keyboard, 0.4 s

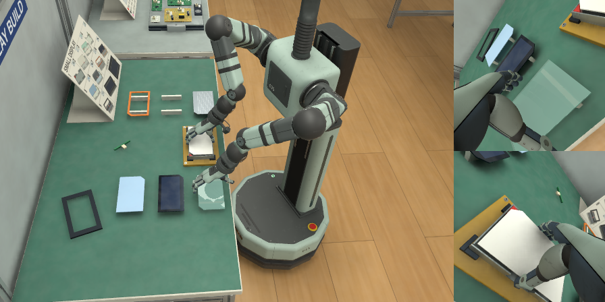R -39 1171 1172, 12 99 -3, -99 12 0, 81, tips 0 10 105, 18 108 92, 2 108 94, -11 109 90. L -1 1160 946, 14 99 3, 99 -14 8, 81, tips 13 27 92, 18 -106 93, 3 -106 94, -11 -107 91. Base. Camera 2004, 3 72 69, 100 -4 0

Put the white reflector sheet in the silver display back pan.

R> d1 f6 x10
